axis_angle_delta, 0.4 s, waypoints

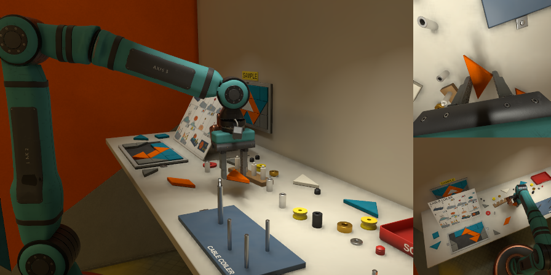R 469 -340 63, 0 0 -100, -91 41 0, 46. Camera -245 -1051 389, 64 74 -22, 75 -66 -3

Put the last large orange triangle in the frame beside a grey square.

position: 0.9 12.6 0.8; rotation: 0.20 0.97 0.10 0.2; gripper: 4.2
